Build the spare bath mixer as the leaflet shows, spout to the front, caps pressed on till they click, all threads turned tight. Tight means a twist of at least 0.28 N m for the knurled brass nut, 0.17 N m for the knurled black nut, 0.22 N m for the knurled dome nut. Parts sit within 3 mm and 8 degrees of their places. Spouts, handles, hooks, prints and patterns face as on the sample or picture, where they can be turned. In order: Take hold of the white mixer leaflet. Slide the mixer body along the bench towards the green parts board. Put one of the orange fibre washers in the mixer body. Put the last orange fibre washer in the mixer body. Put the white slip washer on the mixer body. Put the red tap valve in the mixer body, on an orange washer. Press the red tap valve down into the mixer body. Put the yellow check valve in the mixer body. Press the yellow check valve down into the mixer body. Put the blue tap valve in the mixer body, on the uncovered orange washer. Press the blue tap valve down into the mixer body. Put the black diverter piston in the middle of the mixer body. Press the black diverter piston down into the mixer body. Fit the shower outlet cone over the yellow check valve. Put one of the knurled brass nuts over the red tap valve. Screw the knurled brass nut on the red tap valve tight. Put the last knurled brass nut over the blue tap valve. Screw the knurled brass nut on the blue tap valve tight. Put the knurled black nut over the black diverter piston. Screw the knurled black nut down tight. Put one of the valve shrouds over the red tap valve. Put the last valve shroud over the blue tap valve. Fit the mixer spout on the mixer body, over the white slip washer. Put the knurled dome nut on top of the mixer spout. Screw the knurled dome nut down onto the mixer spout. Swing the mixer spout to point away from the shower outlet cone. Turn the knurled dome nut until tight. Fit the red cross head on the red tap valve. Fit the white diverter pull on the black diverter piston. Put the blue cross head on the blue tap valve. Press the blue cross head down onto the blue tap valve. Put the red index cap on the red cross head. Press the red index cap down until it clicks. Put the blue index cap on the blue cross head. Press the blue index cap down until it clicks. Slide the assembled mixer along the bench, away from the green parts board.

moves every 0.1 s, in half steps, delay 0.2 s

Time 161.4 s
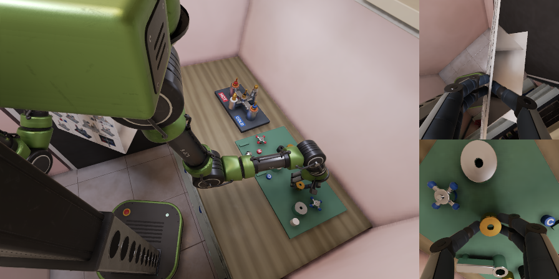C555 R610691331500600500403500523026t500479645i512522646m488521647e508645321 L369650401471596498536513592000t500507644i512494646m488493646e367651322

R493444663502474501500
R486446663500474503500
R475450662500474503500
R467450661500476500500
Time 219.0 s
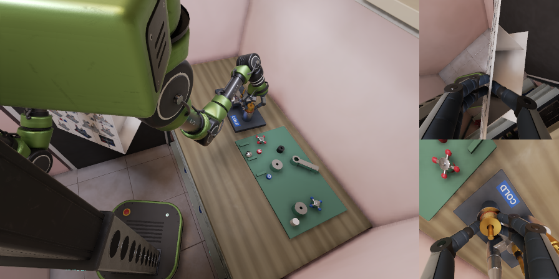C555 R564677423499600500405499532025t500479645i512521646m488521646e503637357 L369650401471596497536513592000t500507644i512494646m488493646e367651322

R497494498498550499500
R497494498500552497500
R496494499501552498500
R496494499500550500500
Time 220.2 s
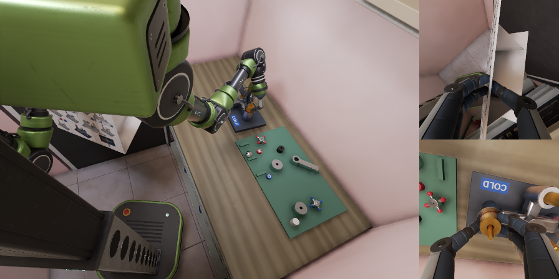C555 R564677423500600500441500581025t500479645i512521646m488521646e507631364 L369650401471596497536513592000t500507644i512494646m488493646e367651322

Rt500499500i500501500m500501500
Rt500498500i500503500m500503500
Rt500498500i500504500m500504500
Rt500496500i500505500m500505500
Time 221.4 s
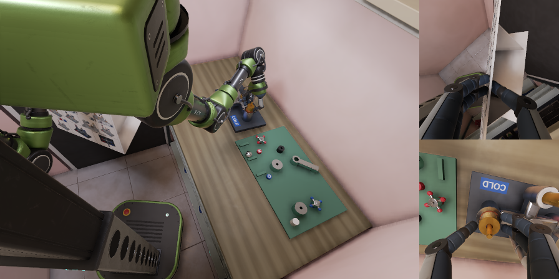C555 R564676424500600500440500580040t500471645i512528646m488528646e507631364 L369650401471596497536513592000t500507644i512494646m488493646e367651322

R498498499500392500500
R497498498501392498500
R498498499501390498500m500499500
R500498497501390498500
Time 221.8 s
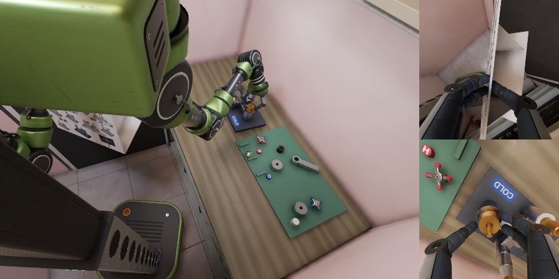C555 R564676424499600500408499540040t500471645i512528647m488528646e503636358 L369650401471596497536513592000t500507644i512494646m488493646e367651322

R500496497501390498500
R500496497502392501500
R498498499503410500500t500504500i500494499m500495500
R500498497501444498500
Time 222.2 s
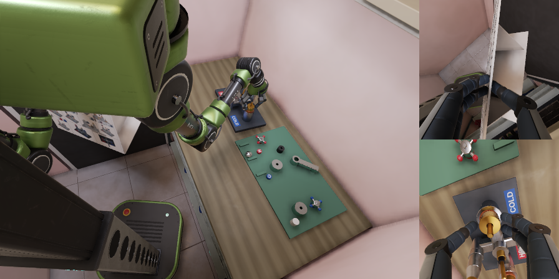C555 R564676424500600500403500478040t500471645i512528647m488528646e500641350 L369650401471596497536513592000t500507644i512494646m488493646e367651322

Rt500504500i500494499m500495500
Rt500504500i500499500m500495500
R498498499t500504500i500501500m500495500
Rt500504500m500501500
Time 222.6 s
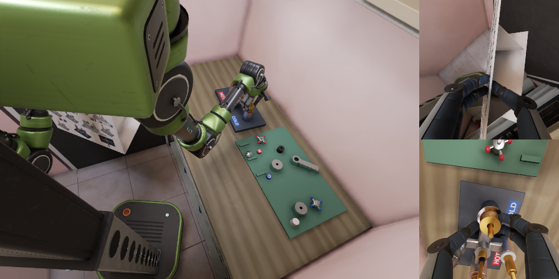C555 R564676424501600500419500441031t500475645i512524647m488523647e499643346 L369650401471596497536513592000t500507644i512494646m488493646e367651322

Rt500510497i500491498m500492498
Rt500518492i500482494m500484494
Rt500520491i500481493m500481493
Rt500520491i500480493m500481493
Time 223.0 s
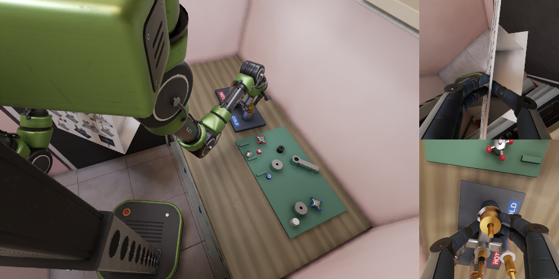C555 R564676424501600500419500441028t500478645i512524647m488522647e500643346 L369650401471596497536513592000t500507644i512494646m488493646e367651322

Rt500521491m500481493
hold
Rt500522491i500480493m500480493
Rt500522490
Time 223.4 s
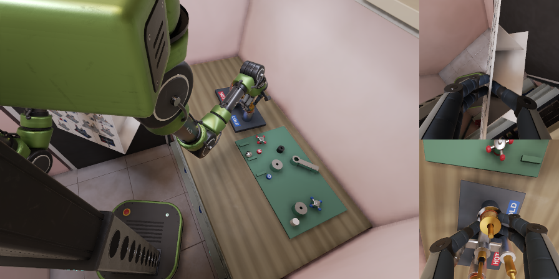C555 R564676424500600500419500441025t500479644i512522646m488521646e500643346 L369650401471596497536513592000t500507644i512494646m488493646e367651322

R500496497500502500500t500523490i500479493m500479492
R500498497502514501500t500524490
R501498496502530501500t500524489i500478492m500478492
R501498496502542501500t500525489
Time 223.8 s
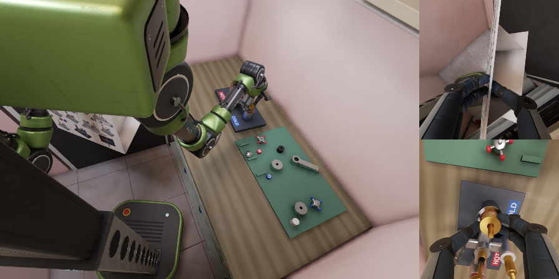C555 R564676424500600500419500442025t500479644i512522646m488521646e500643346 L369650401471596497536513592000t500507644i512494646m488493646e367651322

R501498496500548500500t500525488i500477491m500477491
R500498497500550500500
R500498497498550499500t500526487
R498498496500550497500t500527487i500476491m500476490
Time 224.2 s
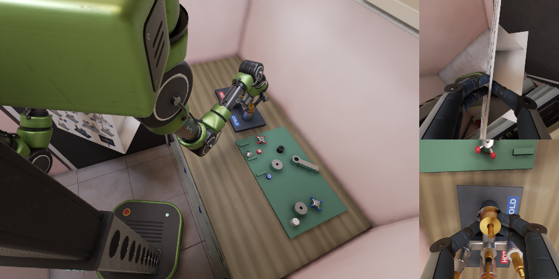C555 R564676424499600500409500459025t500479644i512522646m488520646e500642348 L369650401471596497536513592000t500507644i512494646m488493646e367651322

R498498496500550497500m500475490
R498498496501550498500i500475491
R498498496500548500500
R498498496500548500500
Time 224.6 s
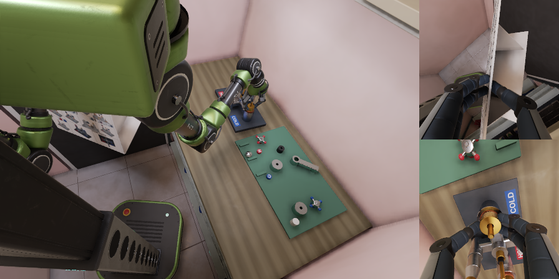C555 R564676424500600500401500486025t500479644i512522646m488520646e500641351 L369650401471596497536513592000t500507644i512494646m488493646e367651322

R498498496500548500500
R498498496498550499500
R498498496498550499500
R498498496498550499500
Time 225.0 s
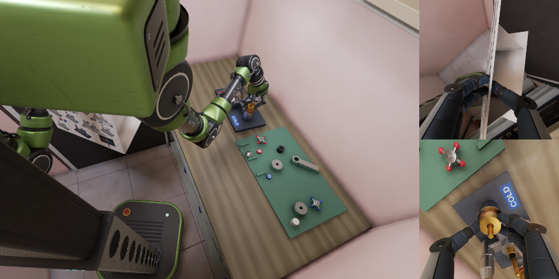C555 R564676424500600501401500514025t500479644i512522646m488520646e501639354 L369650401471596497536513592000t500507644i512494646m488493646e367651322

R498498496500550500500
R497498498500550500500
R497498498500550500500
R497496498498548499500
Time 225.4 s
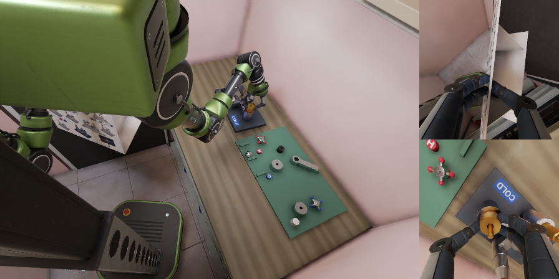C555 R564676424500600500411500545025t500479644i512522646m488520646e504636359 L369650401471596497536513592000t500507644i512494646m488493646e367651322

R498496499498548499500
R497498498498548499500
R497496498500546500500
R497496498501534498500
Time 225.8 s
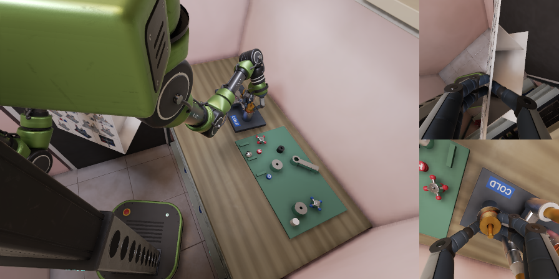C555 R564676423500600500427500568025t500479644i512522646m488520646e506633363 L369650401471596497536513592000t500507644i512494646m488493646e367651322

hold
hold
hold
hold
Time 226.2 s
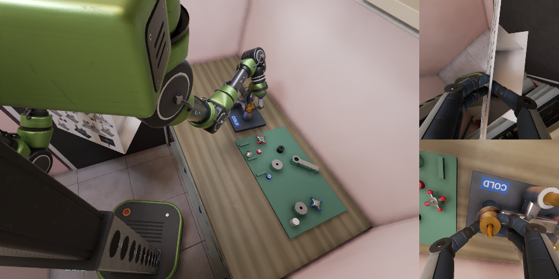C555 R564676423500600501441500581025t500479644i512521646m488520646e507631364 L369650401471596497536513592000t500507644i512494646m488493646e367651322

Rt500515495i500487496m500487496
Rt500501500i500499500m500499500
Rt500499500i500501500m500501500
Rt500498500i500503500m500503500
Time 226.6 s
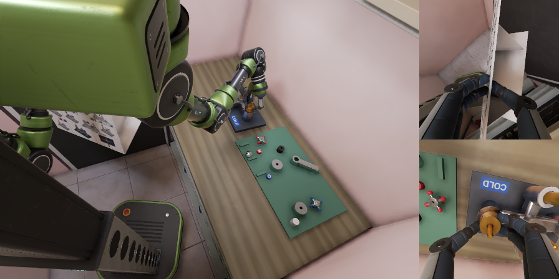C555 R564676423500600501441500581025t500479644i512521646m488520646e507631364 L369650401471596497536513592000t500507644i512494646m488493646e367651322

Rt500498500i500504500m500504500
Rt500496500i500505500m500507500
Rt500494500
Rt500496500
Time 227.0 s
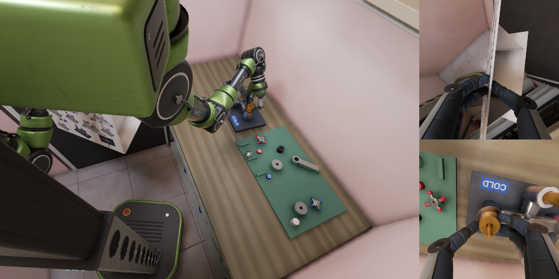C555 R564676424501600500441500581032t500475645i512524647m488523647e507631364 L369650401471596497536513592000t500507644i512494646m488493646e367651322

R500498497
Ri500501500
R500498497500482500500t500501500i500498500m500498500
R498500499499448502500t500505499i500495499m500495499
R497500500499416502500t500501500i500498500m500498500
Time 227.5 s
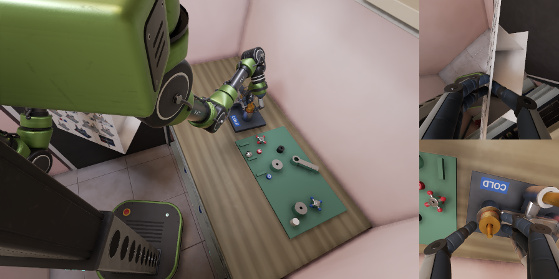C555 R564676424501600500441500580041t500470645i512528647m488529647e507631364 L369650401471596497536513592000t500507644i512494646m488493646e367651322

R497498500500398500500i500501500m500501500
R498498499500392500500t500498501
R498496499501392498500
R500498497501392498500
